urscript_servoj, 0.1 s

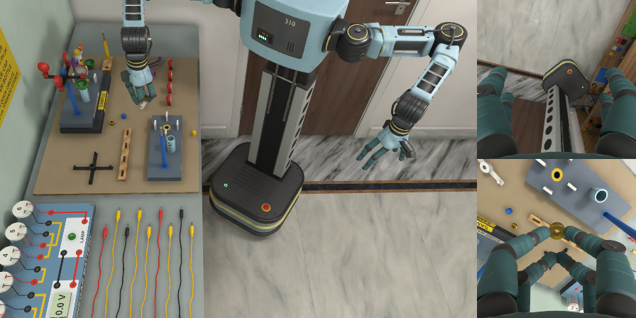R joints 103 54 -100 96 -84 90 151, 504 -269 230, 2 -2 -100, 35 94 -1, 14, tips 19 -15 131, 19 16 131, -19 6 131, -19 -6 130. L joints 74 124 -79 131 -85 82 -33, 251 469 194, 0 0 -100, 77 -64 0, 112, tips 19 66 131, 19 -66 131, -19 -66 131, -19 66 131. Torso joints 774. Base. Camera 1180 408 1139, -56 -26 -79, -51 85 8
servoj([1.7958, 0.9470, -1.7450, 1.6678, -1.4668, 1.5653, 2.6350]) # right
rq_move(222) # right
set_thumb([0.019, -0.015, 0.131]) # right
set_index([0.019, 0.016, 0.131]) # right
set_middle([-0.019, 0.006, 0.131]) # right
set_ring([-0.019, -0.006, 0.130]) # right
servoj([1.2976, 2.1631, -1.3855, 2.2794, -1.4807, 1.4382, -0.5754]) # left
rq_move(0) # left
set_thumb([0.019, 0.066, 0.131]) # left
set_index([0.019, -0.066, 0.131]) # left
set_middle([-0.019, -0.066, 0.131]) # left
set_ring([-0.019, 0.066, 0.131]) # left
set_torso([0.774])
set_base([0.000, 0.000, 0.0000])

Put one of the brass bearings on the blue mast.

servoj([1.8120, 0.7384, -1.7004, 1.4813, -1.4262, 1.6090, 2.5904]) # right
rq_move(255) # right
set_thumb([0.019, -0.009, 0.129]) # right
set_index([0.019, 0.008, 0.128]) # right
set_middle([-0.019, -0.001, 0.128]) # right
set_ring([-0.019, 0.001, 0.127]) # right
servoj([1.2978, 2.1638, -1.3863, 2.2787, -1.4796, 1.4379, -0.5769]) # left
